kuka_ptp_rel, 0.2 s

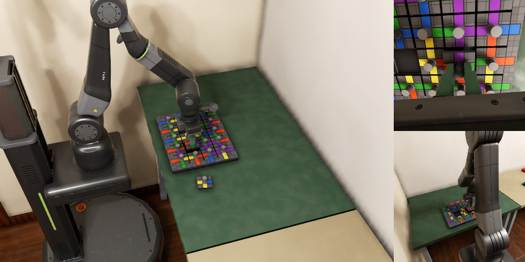R joints 5 25 111 7 41 -12, 414 -78 57, 6 7 -100, 4 -100 -7, 14. Torso joints 389. Base. Camera 143 -1078 1079, 20 70 -69, 96 -28 0

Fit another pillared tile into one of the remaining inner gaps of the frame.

PTP_REL {A1 -0.07, A2 0.06, A3 0.23, A4 0.22, A5 -0.45, A6 -0.56}
GRIP(9.3)
